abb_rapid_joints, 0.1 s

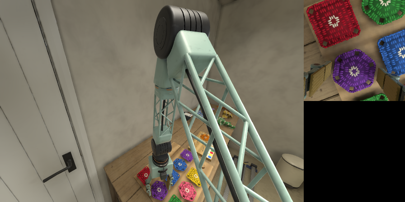R joints -20 34 142 2 5 3, 483 164 45, 0 0 -100, 25 -97 0, 111. Torso joints 125. Base. Camera 73 210 776, 94 0 -34, 0 -100 0
MoveAbsJ [-19.8,33.7,141.5,1.8,4.9,3.2], vmax, fine, tool0;
g_MoveTo 110.7;
Set_torso [124.9];
Set_base [0.0,0.0,0.0];

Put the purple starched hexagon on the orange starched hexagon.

MoveAbsJ [-19.8,33.7,141.6,1.8,4.8,3.5], vmax, fine, tool0;
